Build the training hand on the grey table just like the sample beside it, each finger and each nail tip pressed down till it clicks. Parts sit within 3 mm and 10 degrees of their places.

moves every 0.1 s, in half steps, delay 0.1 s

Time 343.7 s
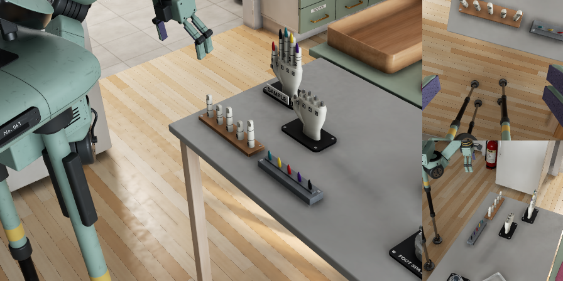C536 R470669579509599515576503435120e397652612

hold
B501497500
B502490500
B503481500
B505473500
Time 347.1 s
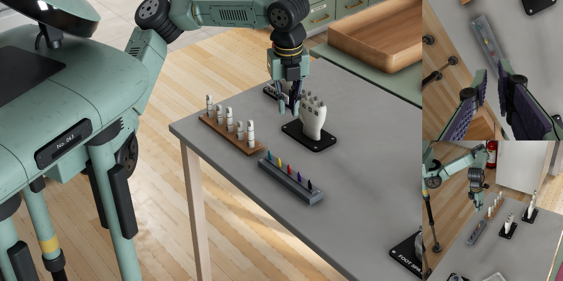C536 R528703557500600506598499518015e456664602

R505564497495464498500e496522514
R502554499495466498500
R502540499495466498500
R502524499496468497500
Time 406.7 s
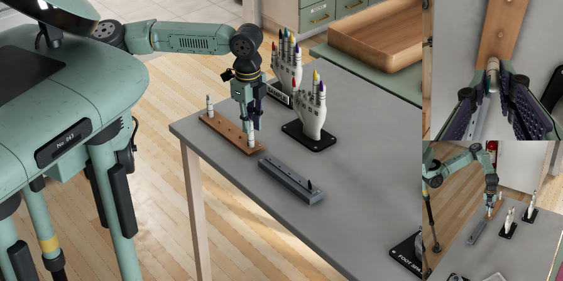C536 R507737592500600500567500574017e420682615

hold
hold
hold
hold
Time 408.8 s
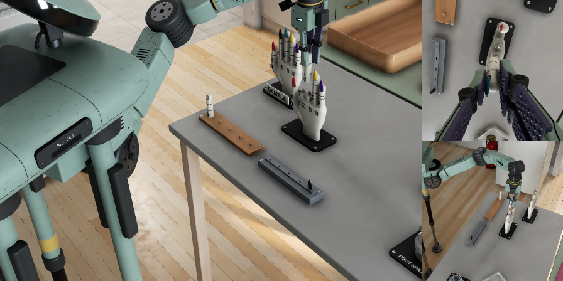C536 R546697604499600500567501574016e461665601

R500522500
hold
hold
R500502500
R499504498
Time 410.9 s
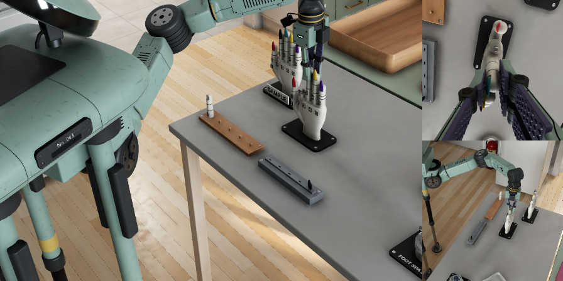C536 R547707604500600501568499574016e460670604

hold
hold
R500500500498500501500
R500498500
R499496498
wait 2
R499498498498500501510
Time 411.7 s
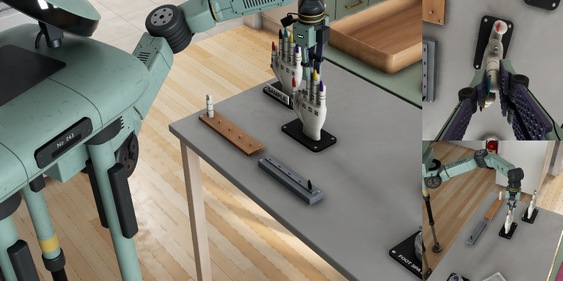C536 R547707604500600501568499574016e460670604

hold
R500500500
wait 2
R500500500
hold
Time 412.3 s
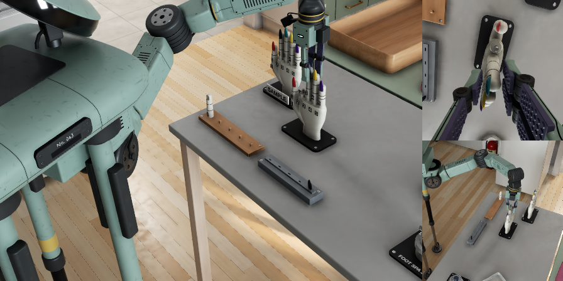C536 R547707604500600500568500574027e460670604

hold
R500478500
R500454500
R499434498
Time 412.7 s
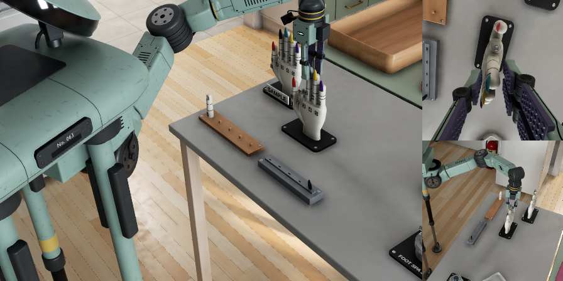C536 R547704604500600500568500574027e460669603

R499432494501500497500
R499444464505500488500
R496466429508502477500
R493500408511506469500
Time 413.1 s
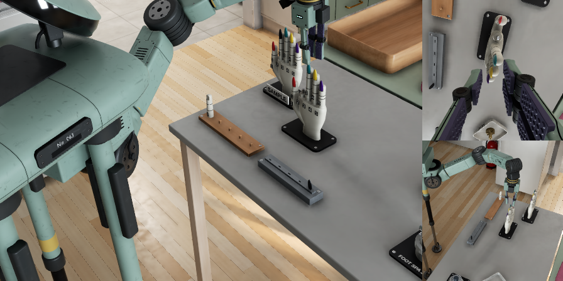C536 R547691599506600502568494573027e460663600

R492532402510508465489e436514533
R493552399512510464500e454548541
R493558399511512466500e471550534
R491562400509512479500e493532517
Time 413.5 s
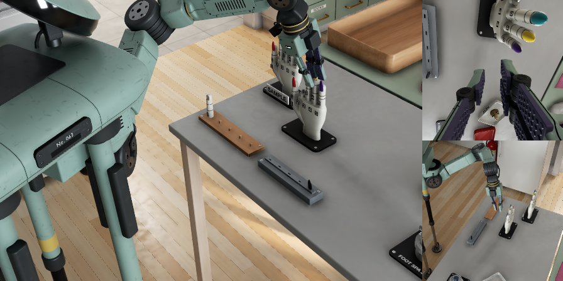C536 R545698578531594510568470567016e448665606

R490564403504512495500
R489570406497512515500
R490574407494512531500
R490576414491510537500
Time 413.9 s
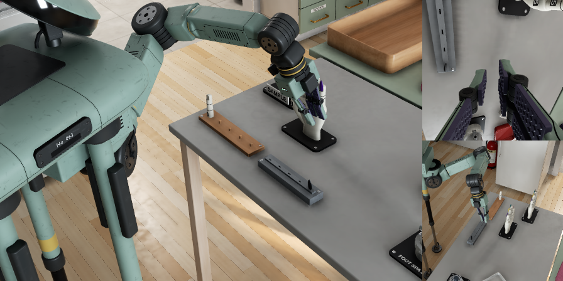C536 R543710560533594510572467561016e452669607

R489580417489510538500
R489582431490506535500
R493578445491504530500
R494560469493502517500e534520486
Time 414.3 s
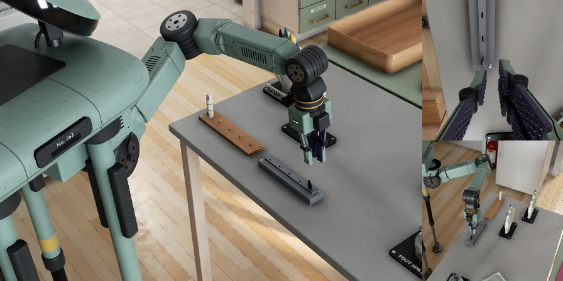C536 R541729542505600502582495558016e469673601

R498542488
R499520498
R500506500
R500500500500500500500
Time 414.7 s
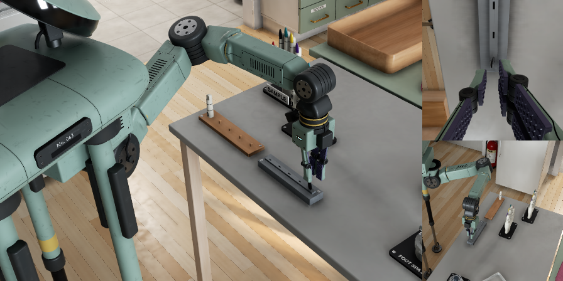C536 R540737539500600500582500557016e473676599

R500500500
R500502500
R501514502
R501526502
R501528502
R500522500
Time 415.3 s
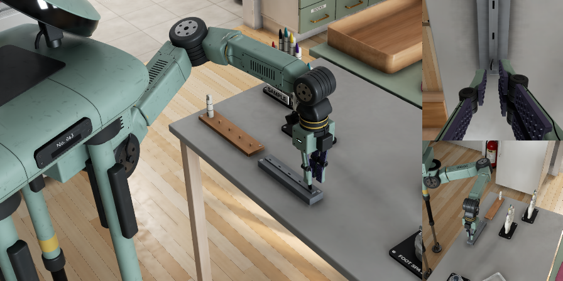C536 R541740539500600500582500557016e473678600

R500512500
hold
hold
R500500500500500500485
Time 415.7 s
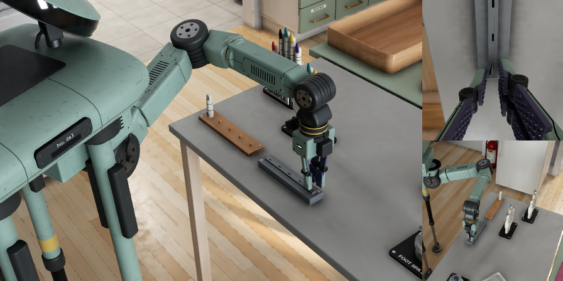C536 R541743539500600500582500557016e474679600

hold
hold
hold
hold
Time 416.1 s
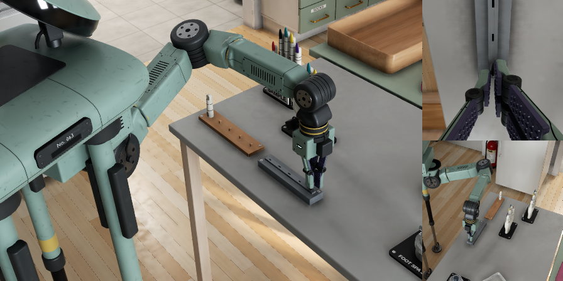C536 R541743539500600500582500557003e474679600

hold
R499480503
R493458508
R479450532
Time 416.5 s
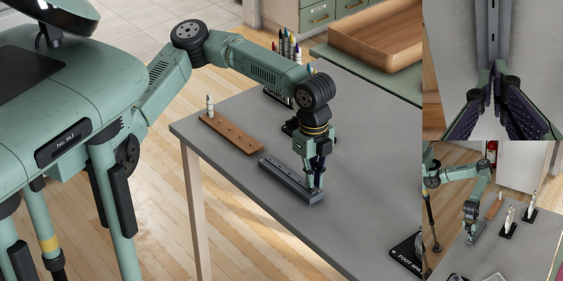C536 R541741539500600500582500557002e473678600

R461452558
R450458575e423492538
R443462584e415500540
R441470584e412500535
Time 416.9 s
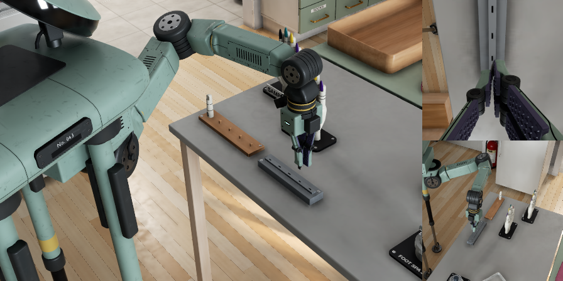C536 R533731550501600500582499557002e462674605

R441474587e411500528
R441478587499500503500
R441478587
R441480589
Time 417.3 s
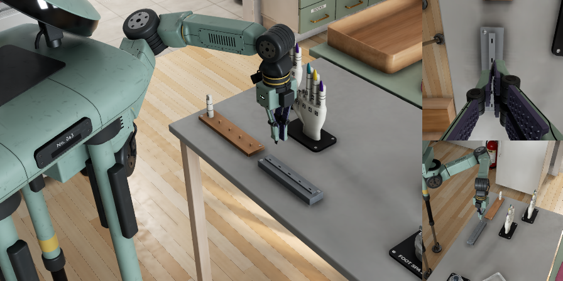C536 R521725568500600499582500557002e442675612

R441482587
R441484587501500502500e424516507
R440486590e426512502
R441488589499500503500e424486489
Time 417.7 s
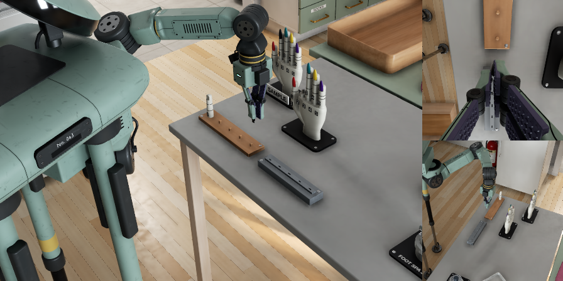C536 R509721585500600499582501557002e423677614

R441490587e430480484
R441492587501500502500e436496487
R440494590e441512491
R440498590e448516492
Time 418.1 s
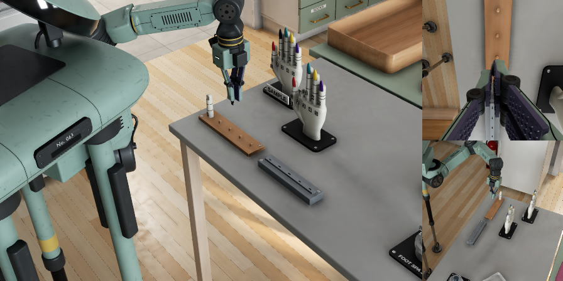C536 R495719606499600498582502557002e408676612

R442502586e451500486
R447512579e458486482
R456520565
R475528538
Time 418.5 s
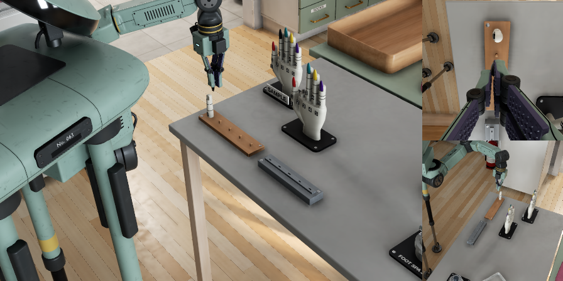C536 R482719624498600498582503557002e397677609

R491530516
R499520503
hold
hold
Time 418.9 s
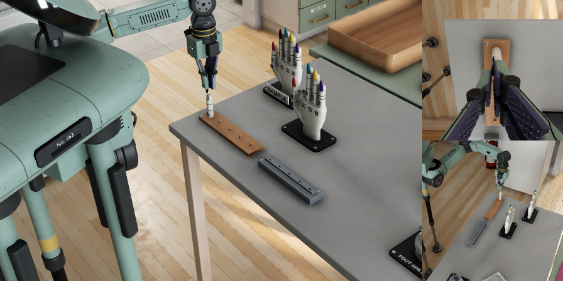C536 R479725630498600499582502557002e394679609

hold
R500502500
R500504500
R499508498
R499510498
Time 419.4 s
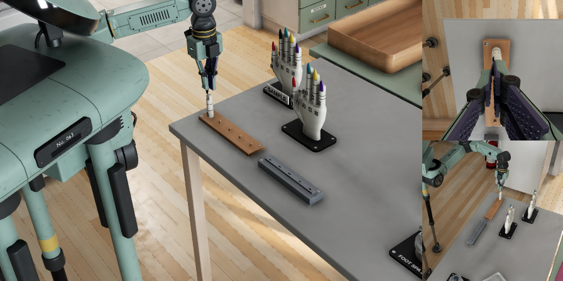C536 R479725629498600499582502557002e394679609

R498512501
R500512500
R500512500
R500512500
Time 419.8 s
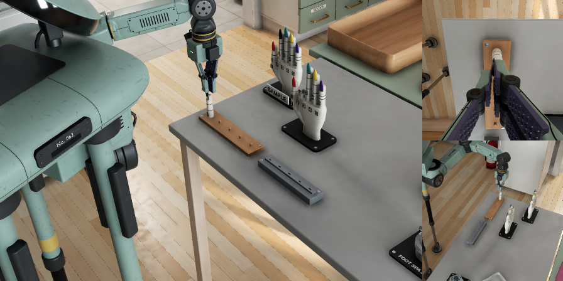C536 R479728629498600499582502557002e393681609

R500512500
R500512500
R500512500
R500512500
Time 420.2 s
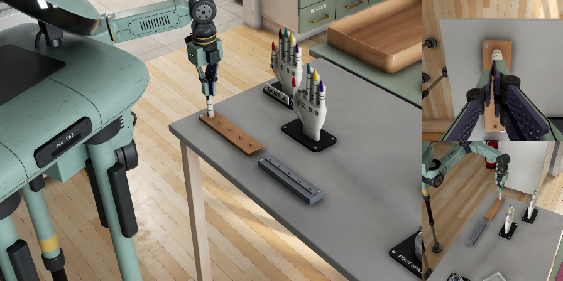C536 R479730629498600499582502557002e393682609

R500510500
R500512500
R500518500
R500520500
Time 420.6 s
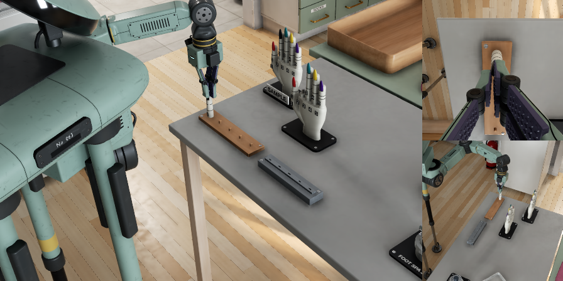C536 R479732629499600499582502557002e393682609

R501502502
hold
R500502500
hold
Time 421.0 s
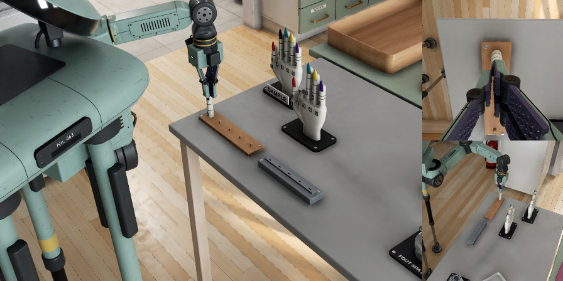C536 R479732630498600499582502557002e393682609

hold
hold
R500498500498500501525
R500496500
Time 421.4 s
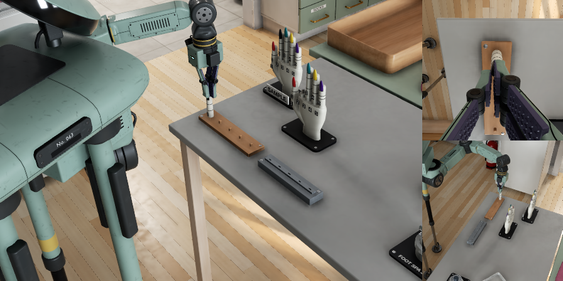C536 R479732629498600499582502557002e393682609

R500494500500500500500
hold
hold
hold
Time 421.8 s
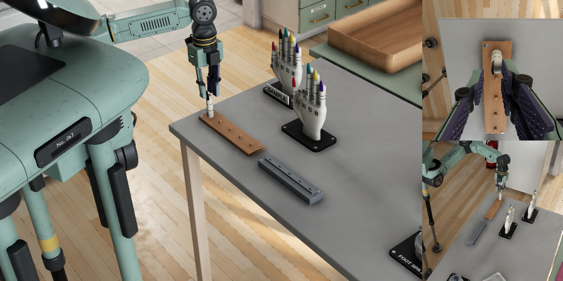C536 R479731629498600499582502557027e393682609

hold
hold
R499506507502488499500
R499514514502474499500
R500526512501470497500
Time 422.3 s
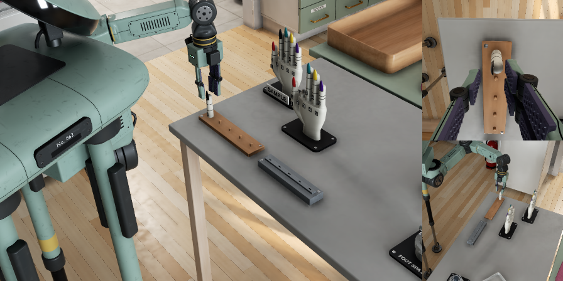C536 R479731630499600499580502560031e393682609

R501532506503472496495
R501532502502482499500
R500524500
R500516500
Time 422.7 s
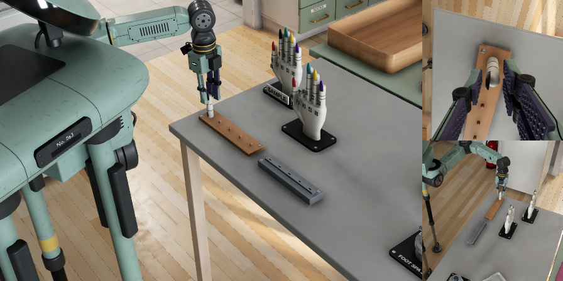C536 R479737632500600500567500574026e392683609

R500508500
hold
hold
R500500500500500500482
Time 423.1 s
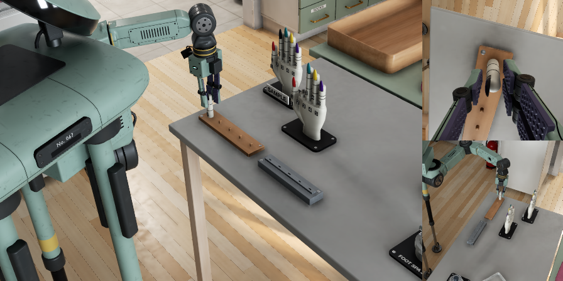C536 R479739632500600500567500574026e392684609

hold
hold
hold
hold
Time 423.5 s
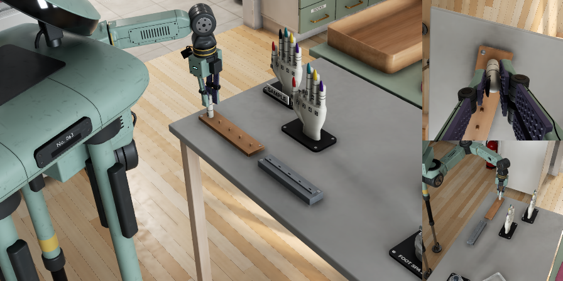C536 R479739632500600500567500574017e392684609

hold
hold
hold
hold
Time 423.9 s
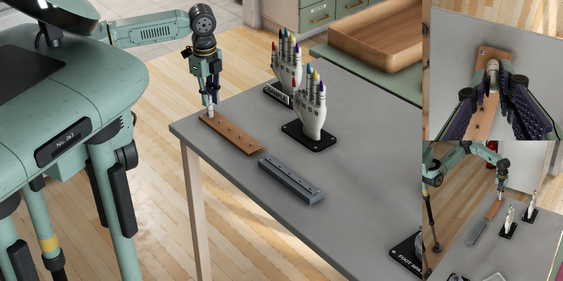C536 R479739632500600500567500574016e392684609

hold
R500480500
R504458498
R519440492
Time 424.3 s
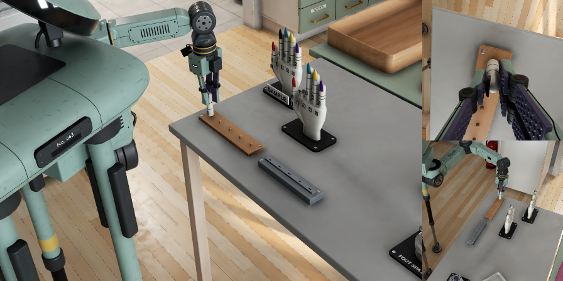C536 R479737632500600500567500574016e392683609

R541430487
R560426481
R571428475
R576434472502502499500e573470508
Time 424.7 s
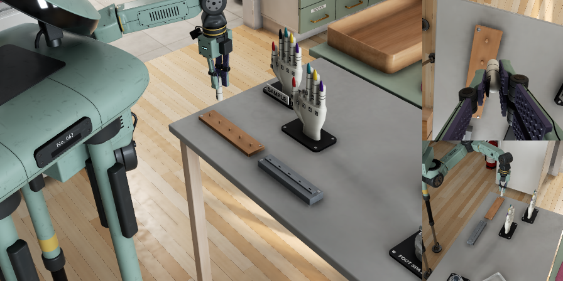C536 R489722628500600500567500574016e400676610

R580436472
R580442472500502500500
R580444472
R585444472500502500500
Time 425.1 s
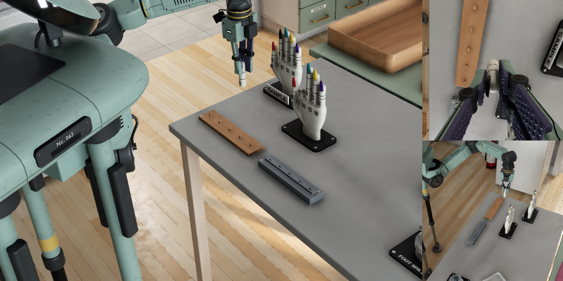C536 R506708622500600500568500573016e416669610

R587446471
R587450468
R588454470501502497500
R588460470
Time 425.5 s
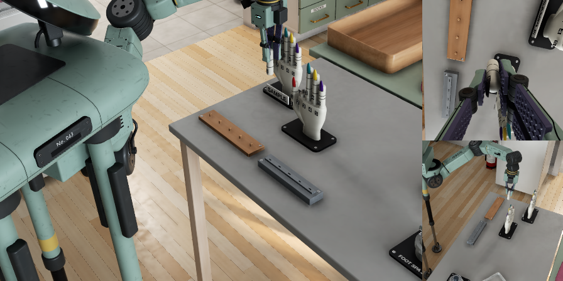C536 R524697616499600500569501572016e436662607

R590468469
R576496472
R552530483
R527554492
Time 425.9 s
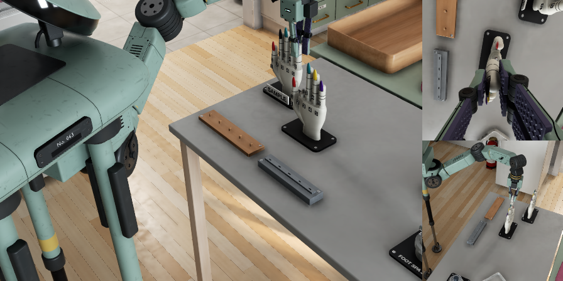C536 R541693610500600500570500572016e455660601

R508562498
R500550500
R498536501
R498520501
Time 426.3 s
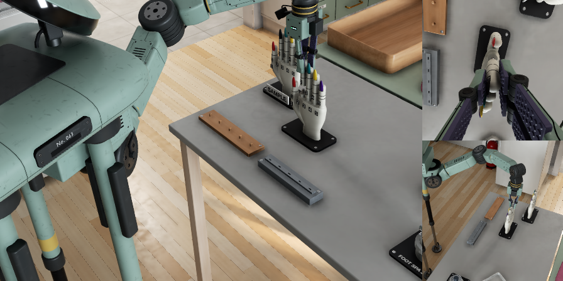C536 R544705609500600500569500572016e456665603

hold
R500500500
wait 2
R500504500
R500508500
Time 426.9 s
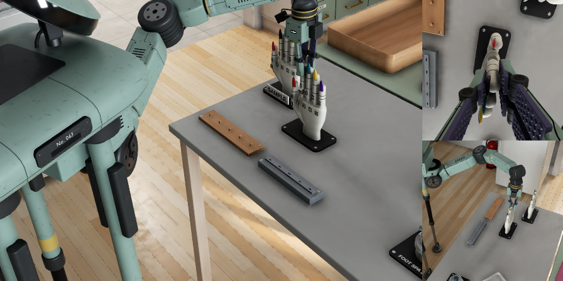C536 R543706609500600500570500572016e455666604

R501510502
R500510500e503512505
R500512500
R500514500
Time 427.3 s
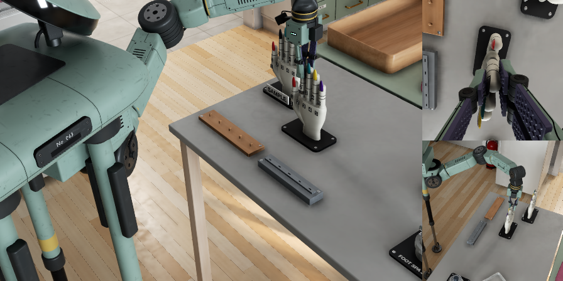C536 R543708609500600500569500572016e455667605

R500510500
R500510500
R500512500
R500516500
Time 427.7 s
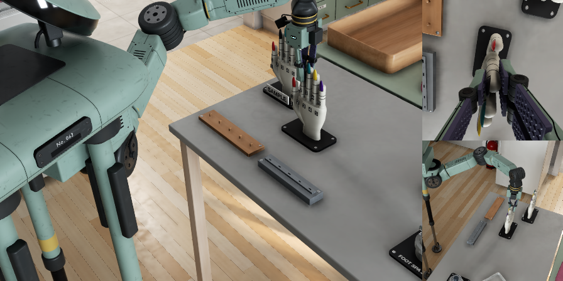C536 R543710609501600500570499572016e455668605

R501522502
R501526502
R500530500
R503504501500500500500
